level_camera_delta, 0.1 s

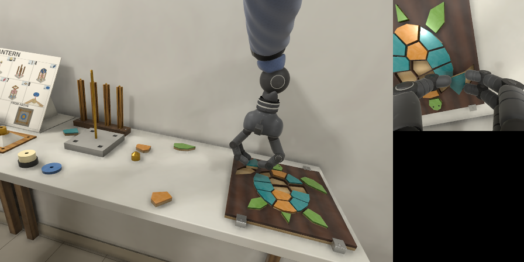R 217 351 606, -1 100 -1, -87 -1 49, 25, tips 0 -26 159, 15 22 160, -15 22 160. Base. Camera 409, 5 39 92, 99 -11 0

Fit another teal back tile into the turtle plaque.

R529504508500526498485t500503499i500497500m500498499 B500500500
